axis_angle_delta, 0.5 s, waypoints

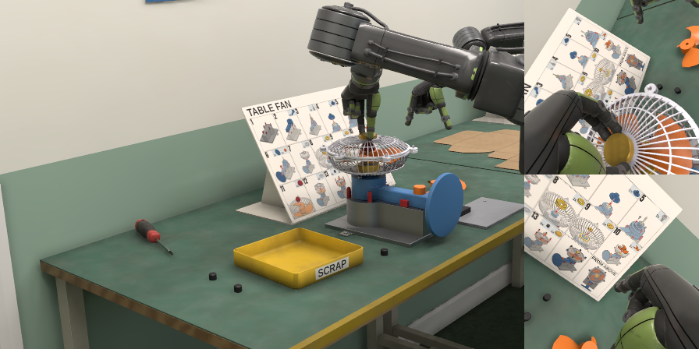R 525 -268 191, -1 0 -100, 100 0 -1, 71, tips 15 -12 123, 15 104 124, 6 44 74, -10 40 66, -21 39 60. L 512 3 219, 2 -1 -100, -71 70 -2, 33, tips 16 -23 124, 24 -70 125, 7 -71 125, -10 -43 56, -22 -42 51. Base. Camera -454 1348 557, 67 -70 -25, -73 -68 -5

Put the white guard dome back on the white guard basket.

right position: 0.0 0.0 0.0; thumb: 0.0 0.1 0.1; index: 0.0 0.3 0.0; middle: 0.0 0.0 0.0; ring: 0.0 0.0 0.0; little: 0.1 0.0 0.0
left position: 0.1 -0.1 0.0; rotation: 0.62 0.66 0.42 0.1; gripper: 1.8; thumb: 0.1 -2.1 -0.6; index: -0.2 1.1 -0.2; middle: 0.0 1.0 -0.3; ring: 0.0 0.0 0.0; little: 0.0 0.0 0.0
base: 0.0 0.0 0.0
